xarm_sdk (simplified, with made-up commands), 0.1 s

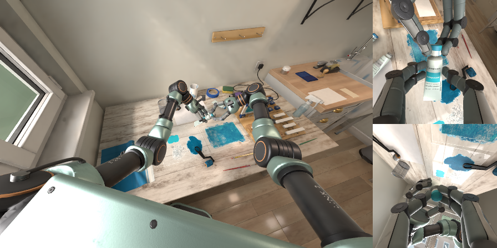R 625 -11 201, -19 74 -65, -79 -50 -34, 11, tips 0 -13 145, 12 14 146, -12 15 146. L 611 27 176, 0 -66 -75, -98 -15 13, 28, tips 0 21 146, 12 -22 146, -12 -25 146. Base. Head 14 52. Camera 128 18 726, 59 15 -79, 24 -97 0
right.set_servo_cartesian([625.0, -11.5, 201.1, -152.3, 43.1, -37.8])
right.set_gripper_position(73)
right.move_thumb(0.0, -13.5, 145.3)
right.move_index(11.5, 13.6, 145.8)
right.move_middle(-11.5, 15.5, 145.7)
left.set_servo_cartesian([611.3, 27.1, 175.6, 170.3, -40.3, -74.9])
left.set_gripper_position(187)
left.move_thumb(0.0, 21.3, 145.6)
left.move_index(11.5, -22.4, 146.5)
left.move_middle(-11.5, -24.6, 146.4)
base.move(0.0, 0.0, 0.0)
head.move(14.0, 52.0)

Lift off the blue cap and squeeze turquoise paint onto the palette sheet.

right.set_servo_cartesian([624.8, -10.9, 200.1, -165.8, 48.0, -56.4])
right.set_gripper_position(0)
right.move_thumb(0.0, -3.3, 141.3)
right.move_index(11.5, 7.4, 143.8)
right.move_middle(-11.5, 6.1, 142.6)
left.set_servo_cartesian([611.1, 26.7, 176.4, 170.4, -40.3, -74.9])
left.set_gripper_position(83)
left.move_thumb(0.0, 8.6, 141.5)
left.move_index(11.5, -12.9, 143.9)
left.move_middle(-11.5, -14.6, 143.0)
base.move(0.0, -0.1, 0.0)
